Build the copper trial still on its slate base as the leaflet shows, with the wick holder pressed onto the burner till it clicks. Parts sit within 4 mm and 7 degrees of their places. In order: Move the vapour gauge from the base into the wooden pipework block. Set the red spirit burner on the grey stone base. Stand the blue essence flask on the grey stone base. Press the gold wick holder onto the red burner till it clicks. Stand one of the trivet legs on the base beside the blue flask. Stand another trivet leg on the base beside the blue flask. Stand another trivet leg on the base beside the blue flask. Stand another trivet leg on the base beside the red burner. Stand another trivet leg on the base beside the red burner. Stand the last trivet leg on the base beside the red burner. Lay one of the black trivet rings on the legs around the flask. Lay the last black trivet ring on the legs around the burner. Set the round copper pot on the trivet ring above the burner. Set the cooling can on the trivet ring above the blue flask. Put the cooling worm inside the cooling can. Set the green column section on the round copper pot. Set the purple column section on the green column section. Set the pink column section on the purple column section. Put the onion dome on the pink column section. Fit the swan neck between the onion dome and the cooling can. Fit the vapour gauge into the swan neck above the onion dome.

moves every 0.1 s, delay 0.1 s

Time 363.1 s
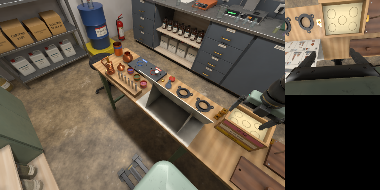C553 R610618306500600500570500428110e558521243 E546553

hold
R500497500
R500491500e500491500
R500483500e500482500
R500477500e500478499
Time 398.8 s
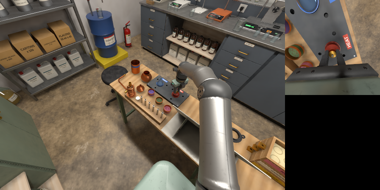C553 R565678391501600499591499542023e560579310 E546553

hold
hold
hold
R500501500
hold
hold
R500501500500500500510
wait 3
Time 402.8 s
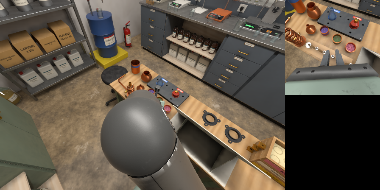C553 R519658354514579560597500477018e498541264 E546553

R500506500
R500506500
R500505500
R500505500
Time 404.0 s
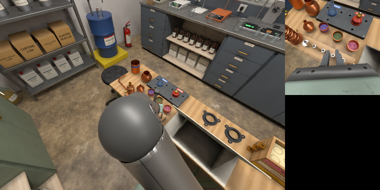C553 R518666354514579560597500477018e494546269 E546553

R500505500
R500506500
R500506500
R501505500
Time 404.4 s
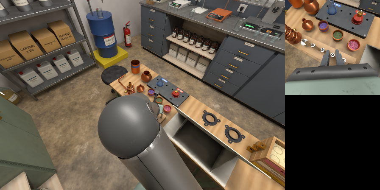C553 R518668354514579560597500477018e494548270 E546553

R500505500
R500506500
R500506500
R500506500
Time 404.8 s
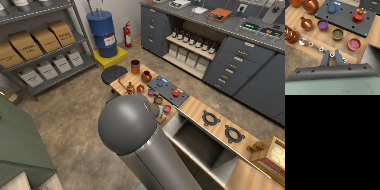C553 R519670354514579560597500477018e493549271 E546553

R499504499
hold
R500500500
hold
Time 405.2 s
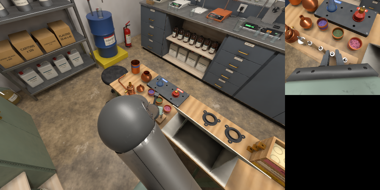C553 R518672354514579560597500477018e492551272 E546553

hold
R500500500499500500482
hold
hold
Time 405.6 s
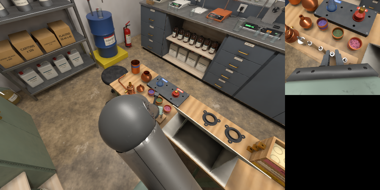C553 R518672354514579559597500477011e492550272 E546553

hold
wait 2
R500489500
R500476500
R501468501
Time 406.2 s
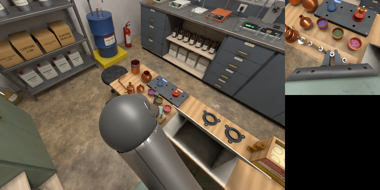C553 R519669354514579559597500477011e495547269 E546553

R501465506500499500500
R503463519
R506465531500499500500
R507472541500498500500
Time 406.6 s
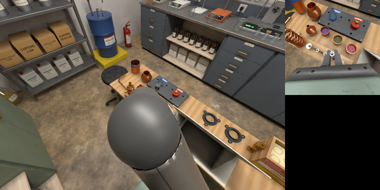C553 R519655358513579560598500478011e501540266 E546553

R508479546501498500500
R509486549501498500500
R509491550500497500500
R509495551500497500500
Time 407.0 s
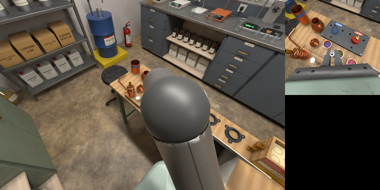C553 R523646377512579560598500481011e512540274 E546553

R509498551
R508502551500498500500
R509506551500497500500
R509509550501497501500
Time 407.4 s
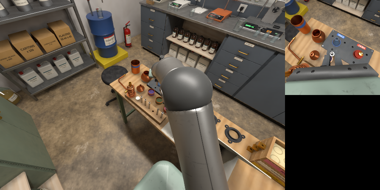C553 R527644400510580560599499484011e522549289 E546553

R508513549501497501500
R508518548
R507523546500498500500
R505530539500498500500
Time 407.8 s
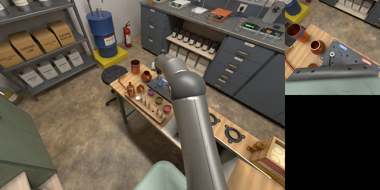C553 R531650422508580560599500487011e530566304 E546553

R505535531501498500500
R502533519
R500526509501499500500
R498514502
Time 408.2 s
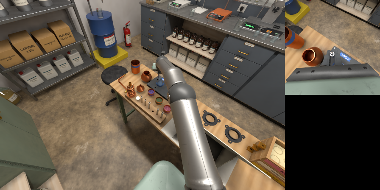C553 R534664435506580560599500490011e535589314 E546553

hold
hold
R499500500
hold
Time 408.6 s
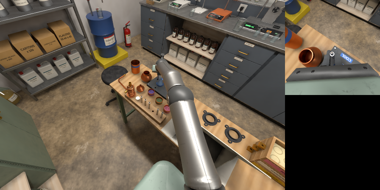C553 R533667436506579561600500490011e535592315 E546553

hold
R499501499498500500500
R500504499497500500500
R500505499497500500500
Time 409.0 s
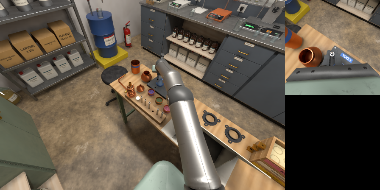C553 R533667436506580560600500490011e535593315 E546553

R500505500
R500506500
R500508500
R500500500
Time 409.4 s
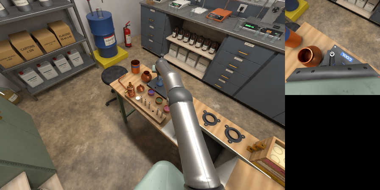C553 R533669436506581558600500490011e535596316 E546553

hold
hold
hold
hold
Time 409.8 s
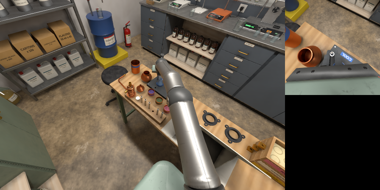C553 R533669436506582558600500490011e535595316 E546553

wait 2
R500502499
R501504499501500501500
R501506499
R500509500
R500511500
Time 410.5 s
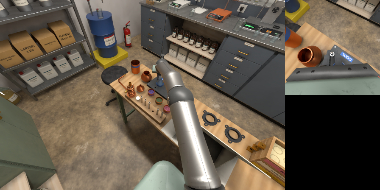C553 R533669436505581559600501490011e536594316 E546553

R500501501500500500500
R500501500
hold
hold
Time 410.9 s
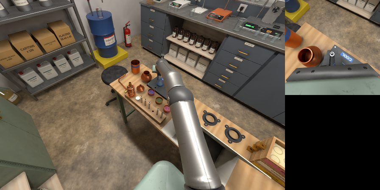C553 R533669436505581559600501490011e536594315 E546553

R500501500499500500500
hold
hold
R500502499
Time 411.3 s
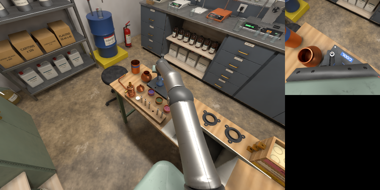C553 R533669436505581559600501490011e536594315 E546553

R500503499
hold
R500504500
hold
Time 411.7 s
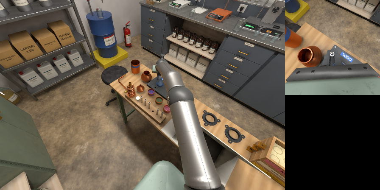C553 R533669436505581559600501490011e536594315 E546553

R500504499
hold
R499504500
R500505500
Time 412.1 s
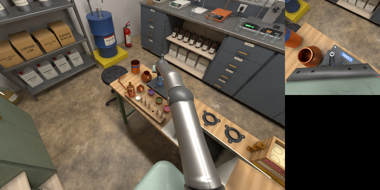C553 R533669436505581559600501490011e536594315 E546553

R501504500
R501504500499500500500
R501504499
R501505498
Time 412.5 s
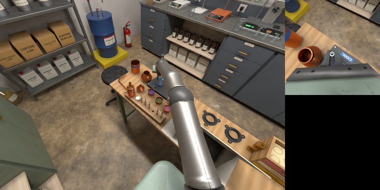C553 R533669436505581558600501490011e536594316 E546553

R501504498
R501505498
R500505497
R499505497
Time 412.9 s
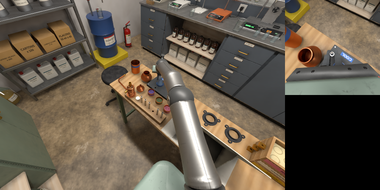C553 R534669436505581559600501490011e536593315 E546553

R499505498
R499505500
R498505500
R498504500
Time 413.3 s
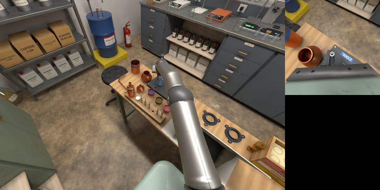C553 R533669436505581559600501490011e535594315 E546553

R498504501
R499504502
hold
R500504502
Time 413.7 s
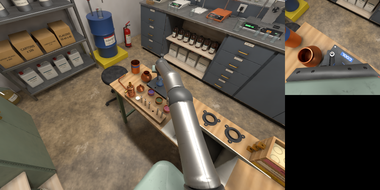C553 R533669436506581558600500490011e536595316 E546553

R501504502
hold
R502504501
R503504501
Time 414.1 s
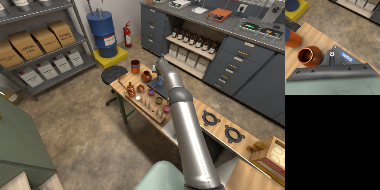C553 R533669436505582558600501490011e536596316 E546553

R503504500
R503503499
R504503499
R503504498
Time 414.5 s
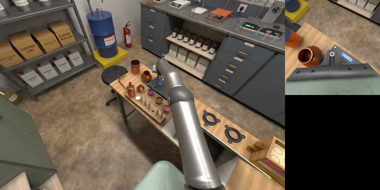C553 R534669436504581558600502490011e536594316 E546553

R503504497
R502504497
R502504497
R501505496
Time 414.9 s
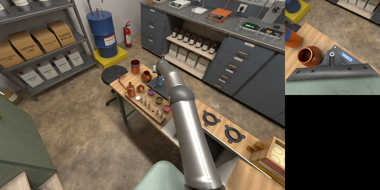C553 R534669436504580559600502490011e536593315 E546553

R500505496
hold
R499505497
R498505498
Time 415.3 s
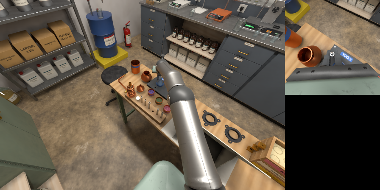C553 R534669435505580560600501490011e536592315 E546553

R497505498
R497505499
R497505500
R496504501
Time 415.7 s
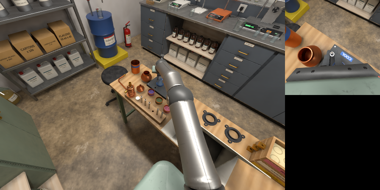C553 R533669435506580559600500490011e535593315 E546553

R496504501
R497504502
R498504503
R500504503
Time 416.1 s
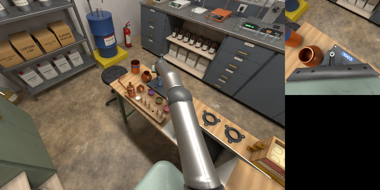C553 R532669436506581558600500490011e535595316 E546553

R501504503
R502504503
R502504504
R503504503
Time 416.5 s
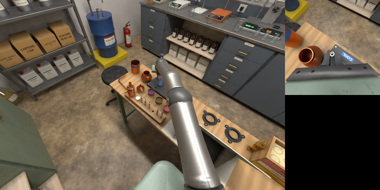C553 R533669436505582557600501490011e536596316 E546553

R503504502
hold
R504504501
R504504500
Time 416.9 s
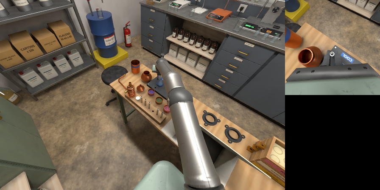C553 R533669437505581558600501490011e536597316 E546553

R504504499
hold
R501499500
R501501501
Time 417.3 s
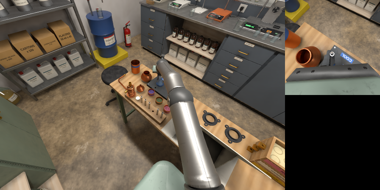C553 R534670437505581558600501490011e537596316 E546553

R500503500500500500500
R500504500
R500503500500500501500
R500504500
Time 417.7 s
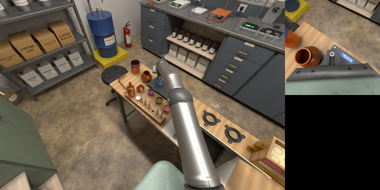C553 R534671437505581558600501490011e537598316 E546553

R500504500
R500504500
R500503500
R500505500499500501500
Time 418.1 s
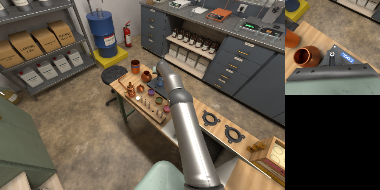C553 R534673437504581558600502490011e537599316 E546553

R499506500
hold
hold
R499507499499500500500
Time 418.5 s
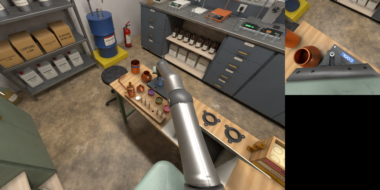C553 R534673437503582558599503490011e537599317 E546553

hold
R500506499498499500500
hold
R500500500501501500500
hold
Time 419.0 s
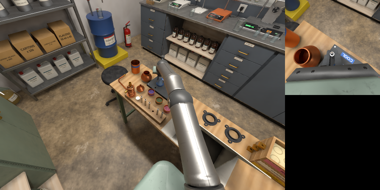C553 R534673437503582557600503491011e538600317 E546553

R500500500500500500500
hold
hold
R498500499
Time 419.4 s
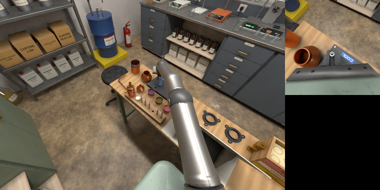C553 R534673437503582558599503490011e537599316 E546553

R497500497
hold
hold
hold
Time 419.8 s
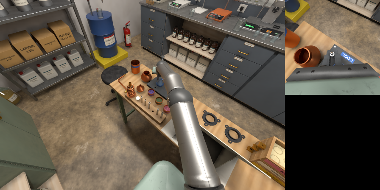C553 R534673436504581559600502490011e536597316 E546553

R498501498499500501510
hold
hold
hold
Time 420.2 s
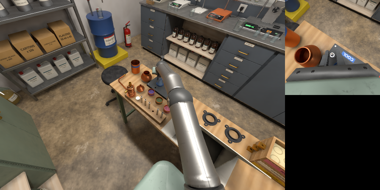C553 R533673436504581558599502490021e536597316 E546553

hold
hold
hold
hold
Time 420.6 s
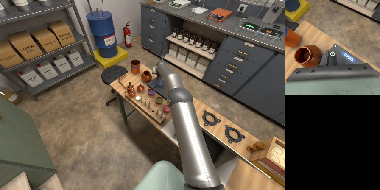C553 R533673436503581558599503490021e537597316 E546553

R500500501
hold
hold
hold
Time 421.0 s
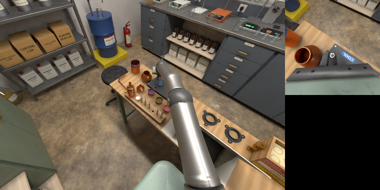C553 R533673436503582558599503490021e537598316 E546553

R500487500
R500474500
R499466499
R498468497499499500500
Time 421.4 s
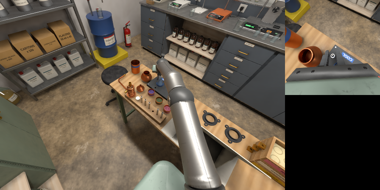C553 R533667436503581558599503490021e537594316 E546553

R492474486498498499500
R486481473497496499500
R478485461496494499500
R475490455495492499505
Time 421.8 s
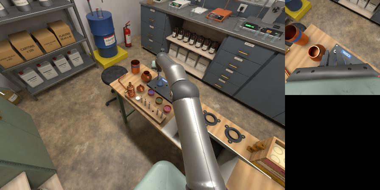C553 R530656430502583556600502494021e536579311 E546553

R473494452494491499500
R473496451493491499500
R473497451492491499500
R473499451493491499500
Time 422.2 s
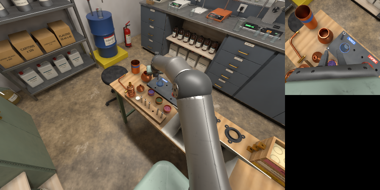C553 R518652409497587549600500506026e533560301 E546553

R473501451493491499500
R473502451493491498500
R474505453494491499500
R476508456494493499500
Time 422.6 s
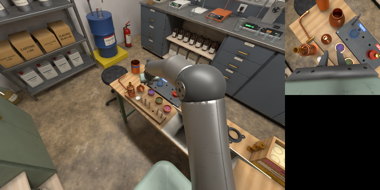C553 R506652388493592539598499520026e530549291 E546553

R481511466495495499500
R487513478497497500500
R494509490499498500500
R499503497
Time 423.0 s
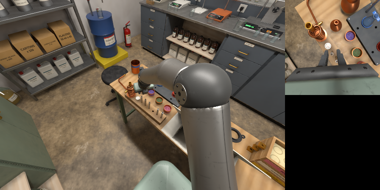C553 R498657372490594533596500528026e528545287 E546553

hold
hold
R500509500
R500519500
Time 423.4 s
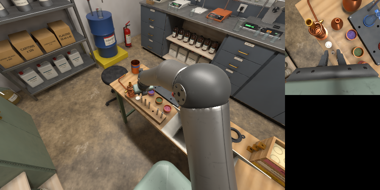C553 R498657372490594533596500529026e528545287 E546553

R501524500
R501524500
R500520500
R499516500
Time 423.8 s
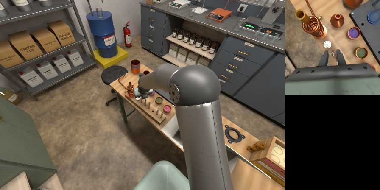C553 R498667372490594533596500529026e526549291 E546553

R500511499
R500509500
R500505500
hold
